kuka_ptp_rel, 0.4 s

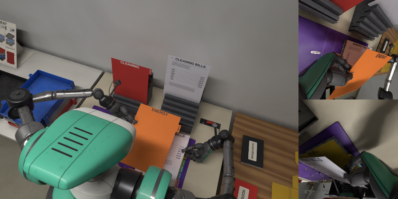R joints 36 56 -29 83 108 -107 89, 405 -257 71, -40 91 -5, -17 -13 -98, 0, tips 15 41 124, 25 50 125, 9 52 125, -10 42 57, -21 37 55. L joints 98 61 -98 118 127 -45 91, 404 9 194, -39 -92 -9, -42 9 90, 0, tips 16 -42 124, 23 -53 125, 4 -51 124, -10 -40 62, -20 -37 56. Torso joints 202. Base. Camera -153 -252 1137, 59 20 -78, 35 -94 2

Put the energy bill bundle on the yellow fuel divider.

R: PTP_REL {A1 -0.03, A2 0.10, A3 0.06, A4 0.21, A5 0.08, A6 0.04, A7 0.13}
L: PTP_REL {A1 1.45, A2 -7.53, A3 -1.81, A4 -0.61, A5 -4.39, A6 6.18, A7 6.73}
